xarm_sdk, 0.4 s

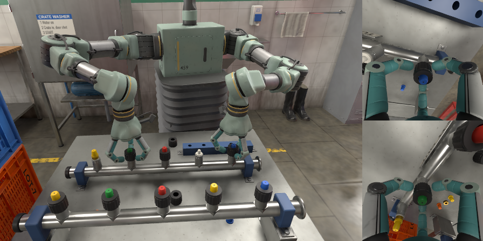R 480 -306 90, 0 0 -100, 100 -8 0, 40, tips 0 -28 132, 24 14 132, -24 14 132. L 531 20 91, 0 0 -100, -59 81 0, 41, tips 0 29 133, 25 -14 132, -24 -14 132. Base. Camera 1083 -261 549, -86 17 -49, 21 98 -1
right.set_servo_cartesian([480.4, -305.6, 89.9, -179.9, 0.2, 85.6])
right.set_gripper_position(242)
right.move_thumb(0.0, -28.3, 132.3)
right.move_index(24.5, 14.5, 132.4)
right.move_middle(-24.3, 13.8, 132.5)
left.set_servo_cartesian([530.7, 20.3, 90.6, 179.9, -0.1, -143.8])
left.set_gripper_position(243)
left.move_thumb(0.0, 28.7, 132.7)
left.move_index(24.8, -14.0, 132.3)
left.move_middle(-24.1, -13.8, 132.1)
base.move(0.0, 0.0, 0.0)

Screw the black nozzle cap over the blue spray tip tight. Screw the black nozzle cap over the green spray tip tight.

right.set_servo_cartesian([479.7, -305.5, 90.3, -179.8, 0.1, 84.0])
right.set_gripper_position(186)
right.move_thumb(0.0, -23.8, 132.3)
right.move_index(21.0, 12.0, 132.4)
right.move_middle(-20.3, 11.8, 132.5)
left.set_servo_cartesian([530.5, 21.1, 90.4, 179.8, -0.2, -145.4])
left.set_gripper_position(185)
left.move_thumb(0.0, 23.2, 132.7)
left.move_index(21.3, -12.0, 132.3)
left.move_middle(-20.6, -11.8, 132.1)
base.move(0.0, 0.1, 0.0)
